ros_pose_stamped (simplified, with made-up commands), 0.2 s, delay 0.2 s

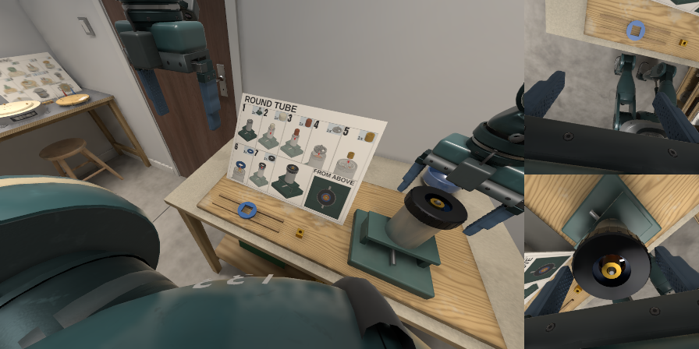R 424 -167 1016, 0 0 -100, -54 -84 0, 102. L 304 284 1150, 0 0 -100, 0 -100 0, 110. Base. Camera 103 37 1284, 64 32 -69, 45 -89 0
right_pose: {position: {x: 0.4238, y: -0.1665, z: 1.0156}, orientation: {x: 0.960, y: -0.279, z: -0.002, w: 0.001}}
right_gripper: {position: 0.1024}
left_pose: {position: {x: 0.3043, y: 0.2839, z: 1.1496}, orientation: {x: 1.000, y: 0.000, z: 0.000, w: 0.000}}
left_gripper: {position: 0.1100}
base: {forward: 0.0000, left: 0.0000, turn_left: 0.000}

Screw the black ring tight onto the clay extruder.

right_pose: {position: {x: 0.4239, y: -0.1663, z: 1.0158}, orientation: {x: 0.987, y: -0.158, z: 0.000, w: 0.001}}
right_gripper: {position: 0.0790}
left_pose: {position: {x: 0.3042, y: 0.2840, z: 1.1499}, orientation: {x: 1.000, y: 0.000, z: 0.000, w: 0.000}}
base: {forward: -0.0001, left: -0.0002, turn_left: 0.000}
